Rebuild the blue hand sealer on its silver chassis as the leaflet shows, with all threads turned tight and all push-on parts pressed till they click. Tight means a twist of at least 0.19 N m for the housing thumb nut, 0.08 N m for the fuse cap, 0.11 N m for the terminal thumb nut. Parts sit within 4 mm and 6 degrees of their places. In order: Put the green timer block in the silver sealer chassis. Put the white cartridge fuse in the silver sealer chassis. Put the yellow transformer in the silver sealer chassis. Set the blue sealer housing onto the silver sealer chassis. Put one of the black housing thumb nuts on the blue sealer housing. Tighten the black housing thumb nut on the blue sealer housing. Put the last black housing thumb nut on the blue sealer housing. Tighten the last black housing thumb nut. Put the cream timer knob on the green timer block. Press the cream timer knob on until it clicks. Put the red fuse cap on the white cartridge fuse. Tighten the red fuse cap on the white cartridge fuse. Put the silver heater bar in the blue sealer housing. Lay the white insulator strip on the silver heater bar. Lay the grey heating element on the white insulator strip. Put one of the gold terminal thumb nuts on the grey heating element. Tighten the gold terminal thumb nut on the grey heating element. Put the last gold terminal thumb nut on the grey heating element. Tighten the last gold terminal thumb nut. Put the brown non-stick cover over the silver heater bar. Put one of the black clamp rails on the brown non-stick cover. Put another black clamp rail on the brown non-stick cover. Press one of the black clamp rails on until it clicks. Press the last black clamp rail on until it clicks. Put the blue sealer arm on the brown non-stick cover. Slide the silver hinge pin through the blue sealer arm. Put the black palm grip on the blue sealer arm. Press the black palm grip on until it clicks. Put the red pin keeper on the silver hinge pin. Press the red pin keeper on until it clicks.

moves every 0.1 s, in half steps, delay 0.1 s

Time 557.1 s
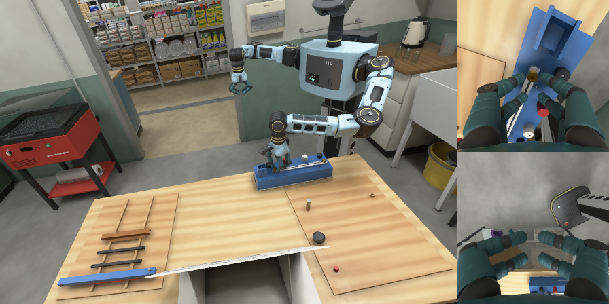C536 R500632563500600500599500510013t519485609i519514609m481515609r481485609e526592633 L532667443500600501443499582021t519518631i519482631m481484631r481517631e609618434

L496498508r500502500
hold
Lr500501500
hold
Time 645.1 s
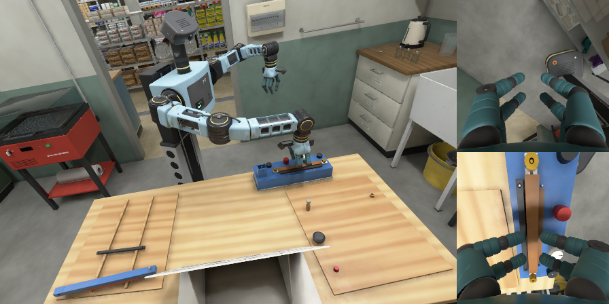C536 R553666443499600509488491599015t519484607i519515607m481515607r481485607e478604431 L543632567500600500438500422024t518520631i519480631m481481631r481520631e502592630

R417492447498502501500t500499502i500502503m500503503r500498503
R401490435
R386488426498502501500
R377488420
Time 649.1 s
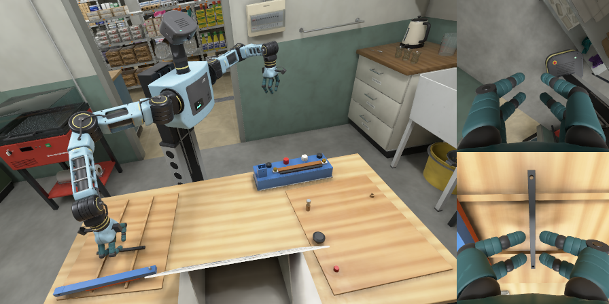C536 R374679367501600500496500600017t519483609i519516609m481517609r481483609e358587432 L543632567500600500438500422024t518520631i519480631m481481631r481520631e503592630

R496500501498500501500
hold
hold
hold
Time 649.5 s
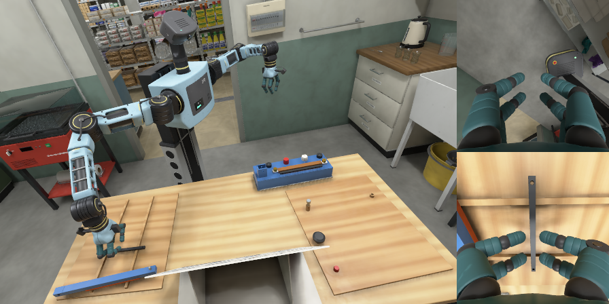C536 R373679367500600500496500600017t519483609i519516609m481517609r481483609e358588433 L543632567500600500438500422024t518520631i519480631m481481631r481520631e503592630

hold
hold
R501500502
R502500503
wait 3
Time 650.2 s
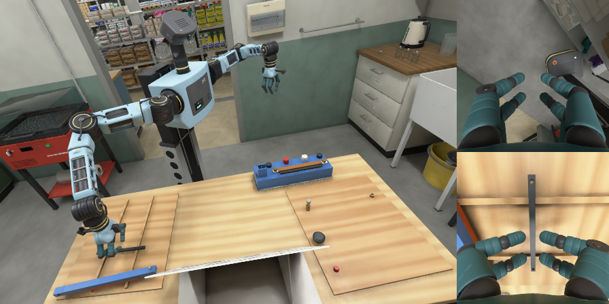C536 R374679367500600500496500600017t519483609i519516609m481517609r481483609e357588433 L543632567500600500438500422024t518520631i519480631m481481631r481520631e503592630

R500502500
R500508500
R500518500
R500526500
R500530500
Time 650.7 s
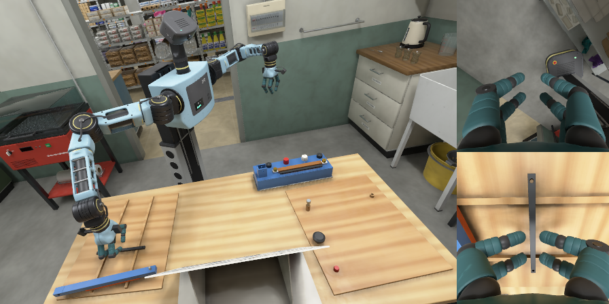C536 R374681367500600500496500600017t519483609i519516609m481517609r481483609e358588432 L543632567500600500438500422024t518520631i519480631m481481631r481520631e503592630

R500530500
R501524502
R501518502
hold
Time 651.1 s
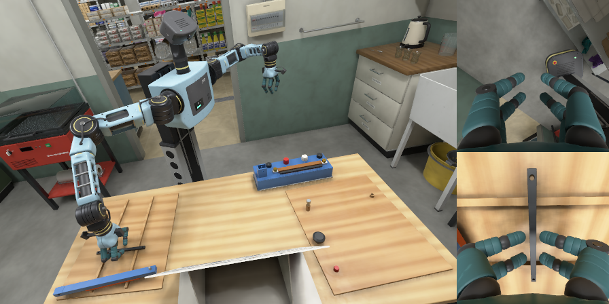C536 R374685367500600500496500600017t519483609i519516609m481517609r481483609e359590430 L543632567500600500438500422024t518520631i519480631m481481631r481520631e503592630

hold
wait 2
Rt500505500i500495500m500495500r500505500
hold
Rt500505500i500495500m500495500r500505500
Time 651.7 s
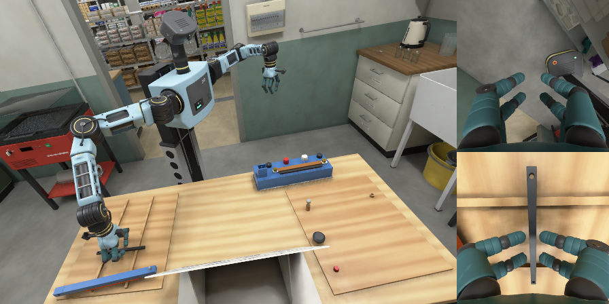C536 R374686367500600500496500600015t519484609i519515609m481516609r481484609e359590430 L543632567500600500438500422024t518520631i519480631m481481631r481520631e503592630

Rt500505500i500495500m500495500r500505500
Rt500505500i500495500m500495500r500505500
Rt500505500i500495500m500495500r500505500
Rt500501500i500497500m500495500r500505500
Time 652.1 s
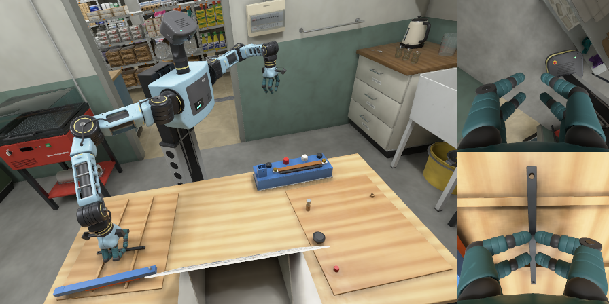C536 R374686367500600500496500600002t519491609i519509609m481510609r481490609e359590430 L543632567500600500438500422024t518520631i519480631m481481631r481520631e503592630

Rt500501499i500499499m500499499r500501499
Rt500503497i500496496m500497496r500503496
Ri500495496m500496496r500505496
hold
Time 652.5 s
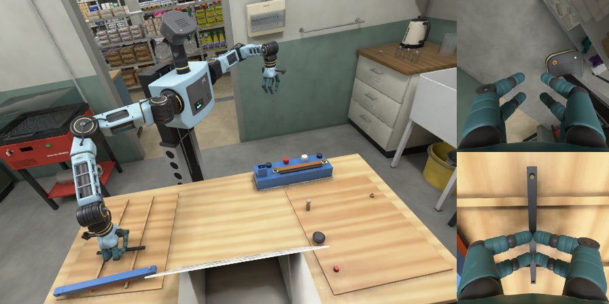C536 R374686367500600500496500600000t519492609i519508609m481508609r481492609e359590430 L543632567500600500438500422024t518520631i519480631m481481631r481520631e503592630

Rr500504497
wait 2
R498496501
R498490501
R498476501
R498462501e494488512
R501442502e492482519
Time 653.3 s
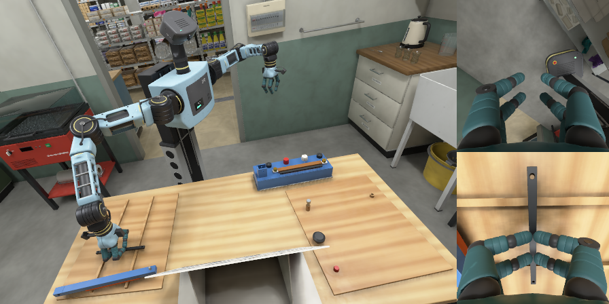C536 R374685367500600500496500600000t519492609i519508609m481508609r481492609e358590431 L543632567500600500438500422024t518520631i519480631m481481631r481520631e503592630

R501422502e491474522
R505404504e490468527
R510392507e492462529
R525394514e493462528
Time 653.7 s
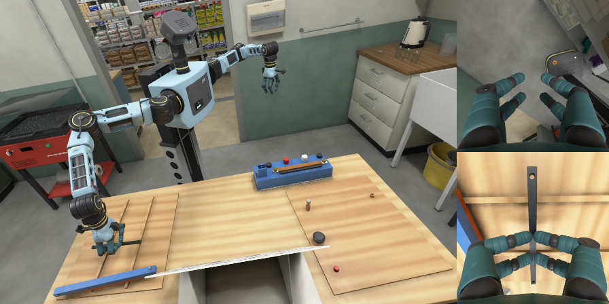C536 R374674367500600500496500600000t519492609i519508609m481508609r481492609e357586434 L543632567500600500438500422024t518520631i519480631m481481631r481520631e503592630

R544404522e497464522
R569426531e499468518
R591448541503498500500e501474512
R613468550e506480498
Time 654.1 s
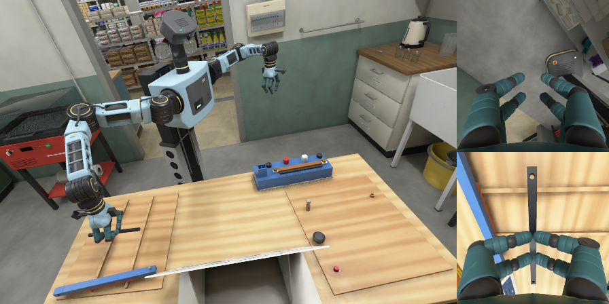C536 R379659370500600499496501600000t519492609i519508609m481508609r481492609e356580439 L543632567500600500438500422024t518520631i519480631m481481631r481520631e503592630

R628484556502498499500e509486488
R637494562502498499500e512490479
R641498564e516494468
R642500566502498499500e521502454
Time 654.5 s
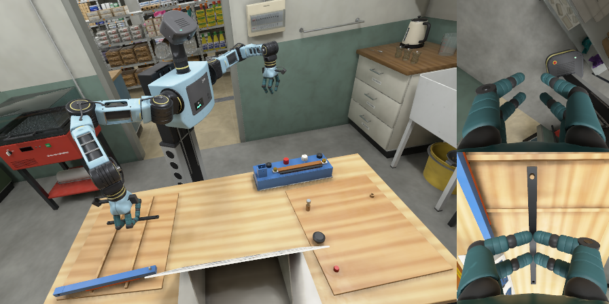C536 R398655377499600500495500600000t519492609i519508609m481508609r481492609e357577438 L543632567500600500438500422024t518520631i519480631m481481631r481520631e503592630

R642500566
R642500566
R642500566500498497500
R642500566
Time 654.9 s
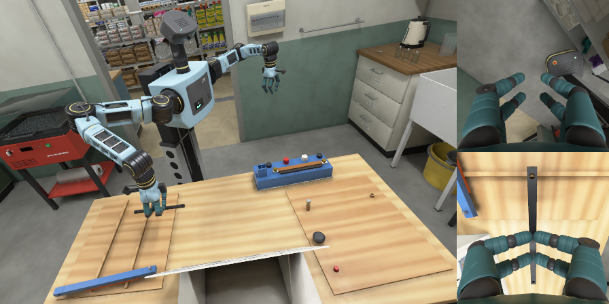C536 R419655387499600500494500600000t519492609i519508609m481508609r481492609e361577430 L543632567500600500438500422024t518520631i519480631m481481631r481520631e503592630

R641500564500498497500
R641500564
R641500564500498497500
R639500565
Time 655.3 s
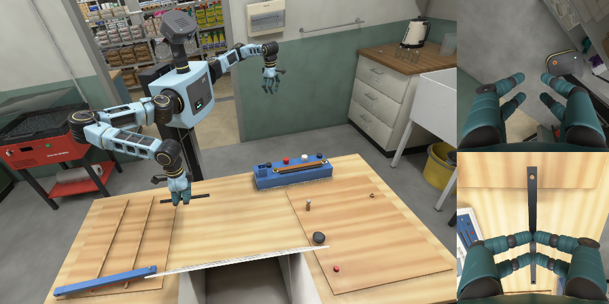C536 R441655397499600499493500600000t519492609i519508609m481508609r481492609e371580416 L543632567500600500438500422024t518520631i519480631m481481631r481520631e503592630

R639500565
R639500565502498499500
R639500565
R639498565502498499500
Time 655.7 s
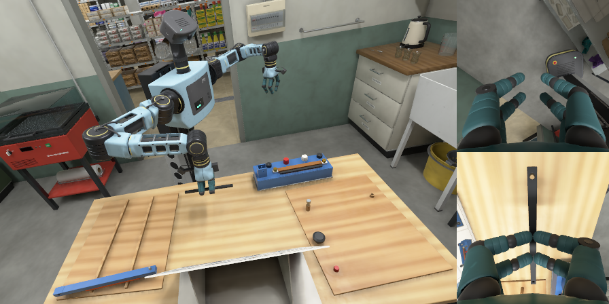C536 R463655407499600500493500600000t519492609i519508609m481508609r481492609e388589402 L543632567500600500438500422024t518520631i519480631m481481631r481520631e503592630

R639498565500498497500
R639498565i500494495m500496498e655558483
R639498565500498497500e656546497
R639498565
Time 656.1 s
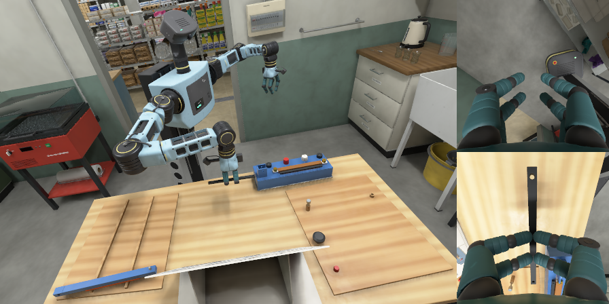C536 R485655416499600500492499600000t519492609i519508609m481508609r481492609e412601396 L543632567500600500438500422024t518520631i519480631m481481631r481520631e503592630

R638498564
R638498564498498497500
R637498562
R638498564
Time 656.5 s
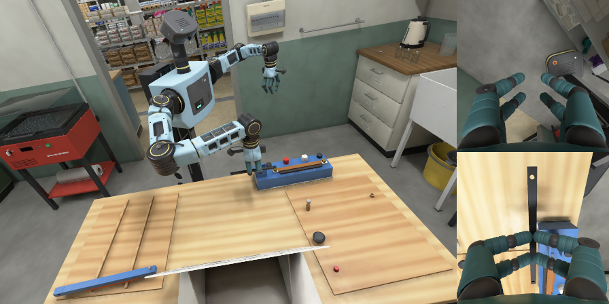C536 R507655426499600501491499600000t519492609i519508609m481508609r481492609e436606399 L543632567500600500438500422024t518520631i519480631m481481631r481520631e503592630

R639498561500498497500
R637500562500496497500
R636500560
R629508558
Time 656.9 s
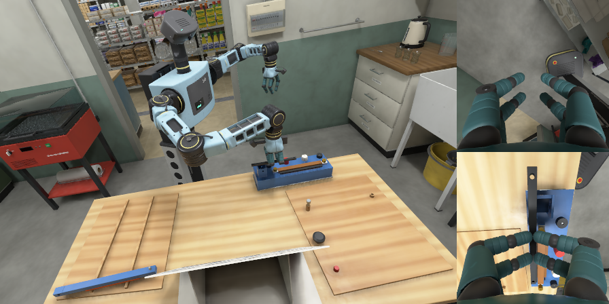C536 R529655436498600501490499599000t519492609i519508609m481508609r481492609e458608410 L543632567500600500438500422024t518520631i519480631m481481631r481520631e502592630

R617516552
R596532540
R576546531
R549556518
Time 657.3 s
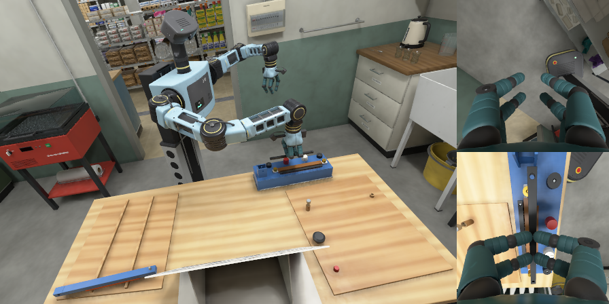C536 R548658445498600501489499599000t519492609i519508609m481508609r481492609e475606426 L543632567500600500438500422024t518520631i519480631m481481631r481520631e502592630

R529560508
R513552500
R505542496
hold
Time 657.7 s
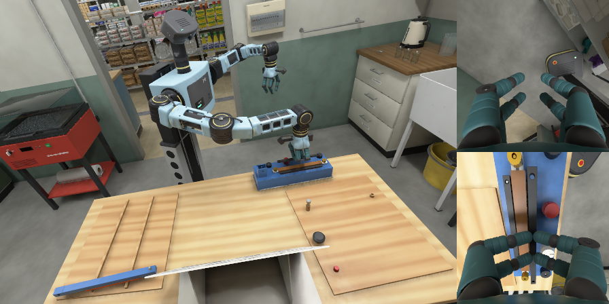C536 R555666448499600501489499599000t519492609i519508609m481508609r481492609e480608436 L543632567500600500438500422024t518520631i519480631m481481631r481520631e502592630

R498512497
hold
hold
hold
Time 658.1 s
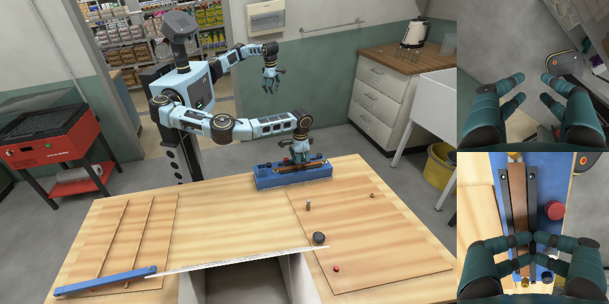C536 R555670448500600501489499599000t519492609i519508609m481508609r481492609e480609436 L543632567500600500438500422024t518520631i519480631m481481631r481520631e502592630

hold
hold
hold
R493498498
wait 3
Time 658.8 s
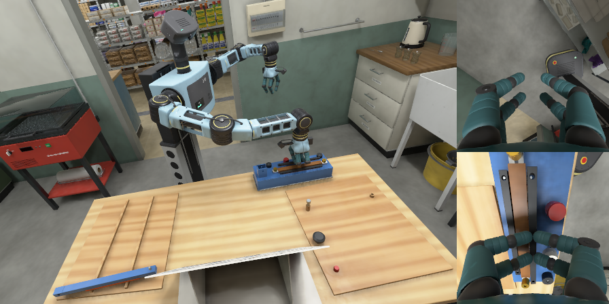C536 R555670448500600500489500599000t519492609i519508609m481508609r481492609e479609436 L543632567500600500438500422024t518520631i519480631m481481631r481520631e502592630

hold
R497500500
R497502500499498498500
R497506500
R496510498
R496514498
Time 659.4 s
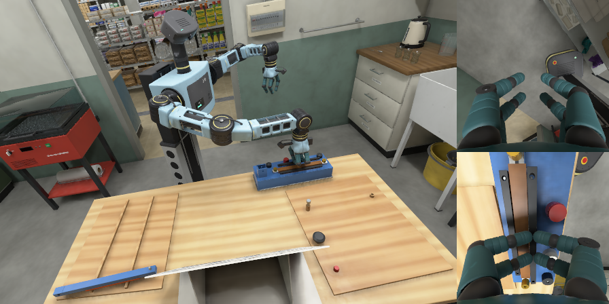C536 R555670448500600500488500599000t519492609i519508609m481508609r481492609e479609436 L543632567500600500438500422024t518520631i519480631m481481631r481520631e502592630

R496516498
R497512500
R497508500
R497504500
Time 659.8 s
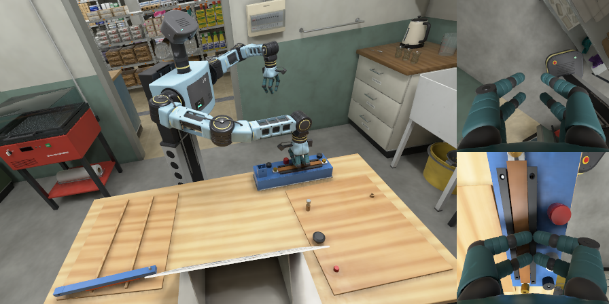C536 R555672448500600500488500599000t519492609i519508609m481508609r481492609e479610436 L543632567500600500438500422024t518520631i519480631m481481631r481520631e502592630

hold
hold
hold
Rt500501499i500497497m500498499r500502499
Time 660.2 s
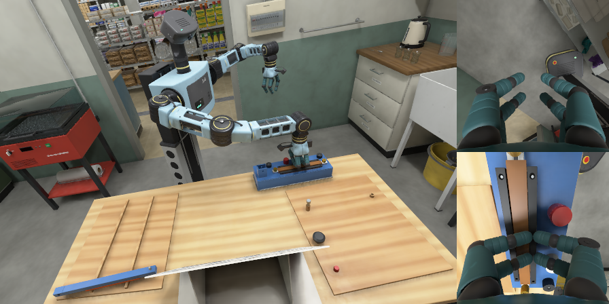C536 R555673448500600500488500599000t519492609i519508609m481508609r481492609e479610436 L543632567500600500438500422024t518520631i519480631m481481631r481520631e502592630

Rt500500501i500499500m500500499r500500501
Rt500498500i500502500m500502500r500498500
Rt500495500i500505500m500505500r500495500
R497498500t500488500i500511500m500511500r500488500
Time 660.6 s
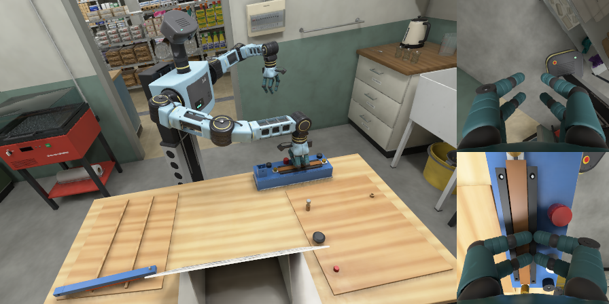C536 R555673448501600500488500599001t519492609i519509609m481509609r481492609e479610436 L543632567500600500438500422024t518520631i519480631m481481631r481520631e502592630

R496494498t500488501i500509500m500509500r500488501
R496492491494500499500t500489501r500489501
R495490484492502499500r500493501
R496492478487502500500t500501500r500499500
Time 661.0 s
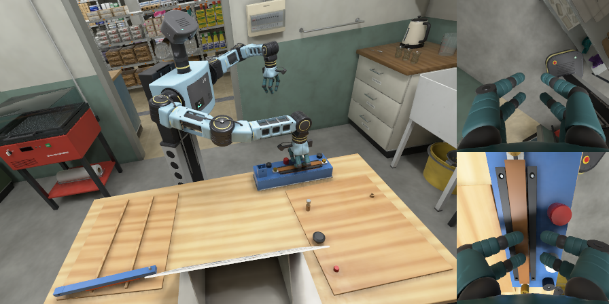C536 R555673448501600499488501599023t519479609i519518609m481518610r481481609e479610436 L543632567500600500438500422024t518520631i519480631m481481631r481520631e502592630

R498496477487502500500r500502500
R497504480489500498500
R498508487r500502500
R495510494
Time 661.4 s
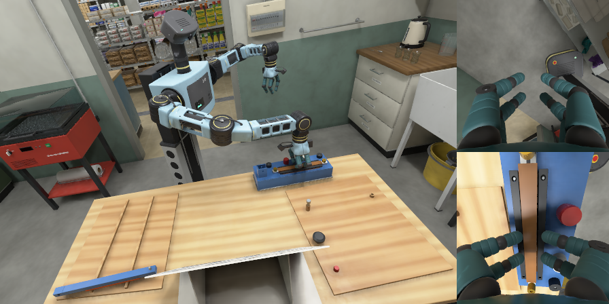C536 R555672444501600493489507599023t519480609i519519609m481519610r481480609e479609436 L543632567500600500438500422024t518520631i519480631m481481631r481520631e502592630

hold
R496504498
Rt500501500
hold
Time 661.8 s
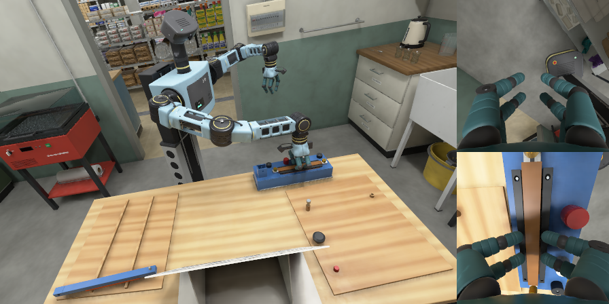C536 R555673444501600491488509599022t519480609i519519609m481519609r481481609e479610435 L543632567500600500438500422024t518520631i519480631m481481631r481520631e502592630

hold
R497494500
R497482500
R497462500
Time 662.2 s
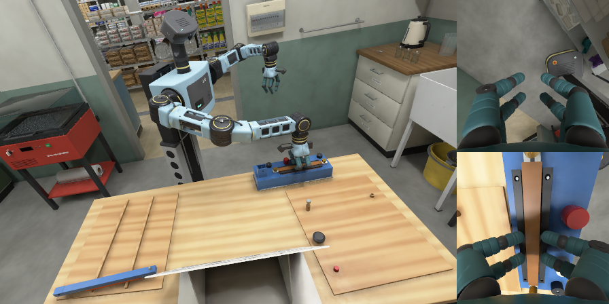C536 R555673443501600491488509599021t519481609i519519609m481519609r481481609e479610435 L543632567500600500438500422024t518520631i519480631m481481631r481520631e502592630

R496444498
R496438498
R496444498
R496464501
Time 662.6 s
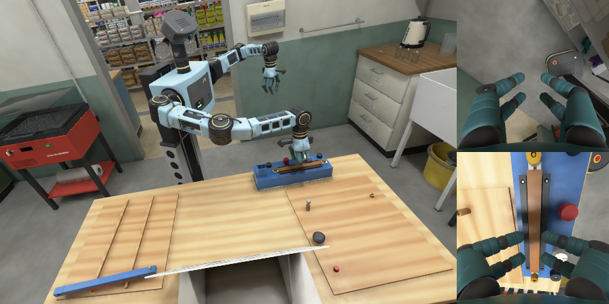C536 R555665443502600491488509599021t519481609i519519609m481519609r481481609e479607434 L543632567500600500438500422024t518520631i519480631m481481631r481520631e502592630

hold
R497492500
hold
hold
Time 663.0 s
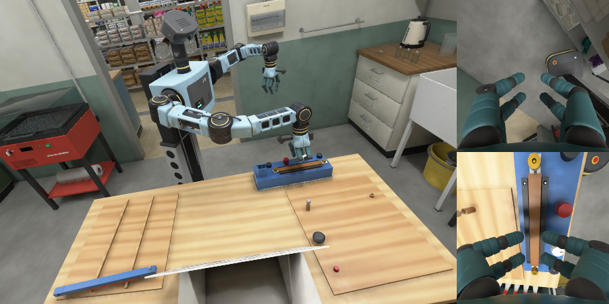C536 R555662443501600491488509599021t519481609i519519609m481519609r481481609e479605433 L543632567500600500438500422024t518520631i519480631m481481631r481520631e502592630

hold
Rt500498503i500502503m500502503r500498503
Rt500488513i500512513m500511513r500489513
Rt500473521i500529521m500529521r500472521
Rt500463518i500539518m500539518r500461518
Rt500466509i500534510m500535510r500465510
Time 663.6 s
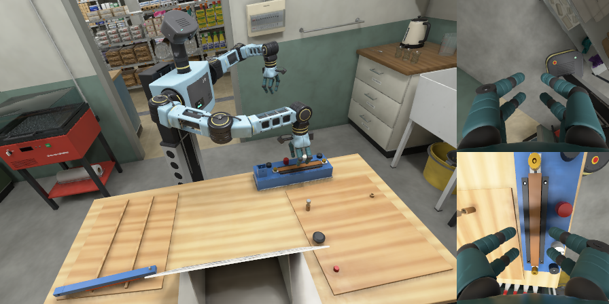C536 R555662443501600491488509599059t519462627i519537626m481536626r481464626e479605433 L543632567500600500438500422024t518520631i519480631m481481631r481520631e502592630

Ri500520503m500520503r500480503
Ri500511499m500511499r500489499
Ri500505499r500495499
hold
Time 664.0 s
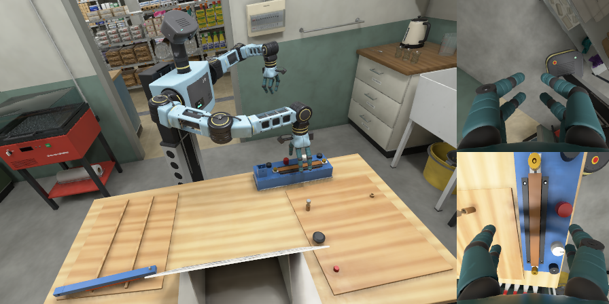C536 R555662443501600491488509599112t519434631i519564631m481564631r481436631e479605433 L543632567500600500438500422024t518520631i519480631m481481631r481520631e502592630

R497496500m500501500r500499500
R497490500
R497480500
R496472498
R496468498
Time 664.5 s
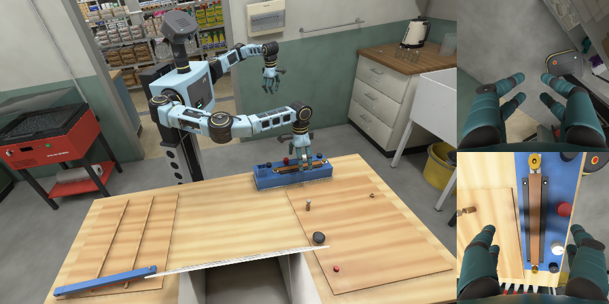C536 R555661443501600491488509599112t519434631i519566631m481566631r481434631e479605433 L543632567500600500438500422024t518520631i519480631m481481631r481520631e502592630

R496470498
R497476500
hold
hold
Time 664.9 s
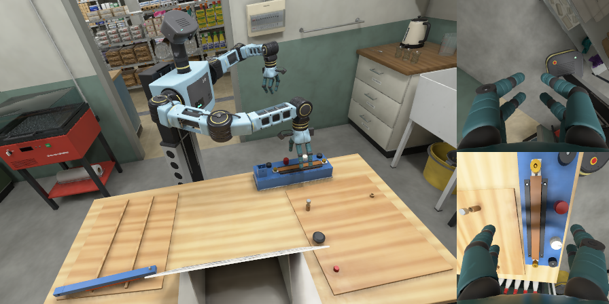C536 R555657443501600491488509599112t519434631i519566631m481566631r481434631e479603433 L543632567500600500438500422024t518520631i519480631m481481631r481520631e502592630

hold
hold
B501500501
B505502510
B513506527
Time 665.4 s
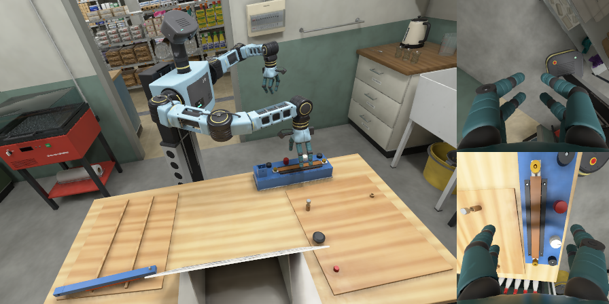C536 R555656444501600491488509599112t519434631i519566631m481566631r481434631e479602433 L543632567500600500438500422024t518520631i519480631m481481631r481520631e502592630

B522511546
R502502503498500501500 B529515558
B532516563
B530515560
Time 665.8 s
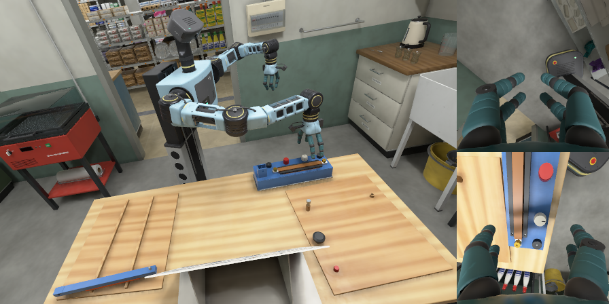C536 R572656459502600492477508597112t519434631i519566631m481566631r481434631e498602440 L546632580500600500447500415024t518520631i519480631m481481631r481520631e499592639

B524512549
B515508532
hold
hold
